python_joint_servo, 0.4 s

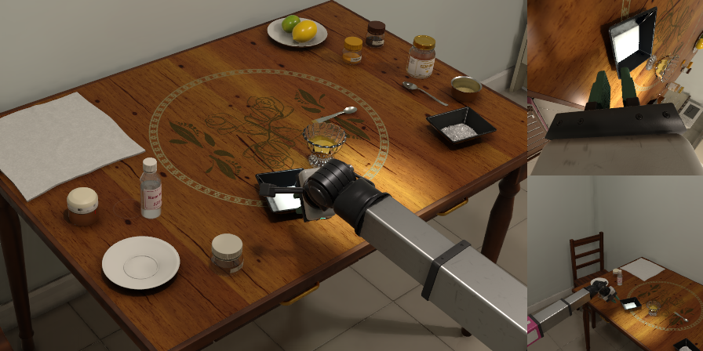R joints -48 94 178 137 -20 -58 121, 621 678 93, 60 24 -76, 71 28 65, 20. Camera -750 695 1208, 79 4 -61, 9 -99 6
arm.servo_j([-0.836, 1.645, 0.178, 0.137, -0.340, -1.015, 2.116])
arm.gripper.move(0.020)

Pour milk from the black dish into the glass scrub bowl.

arm.servo_j([-0.829, 1.627, 0.182, 0.141, -0.339, -0.996, 2.115])
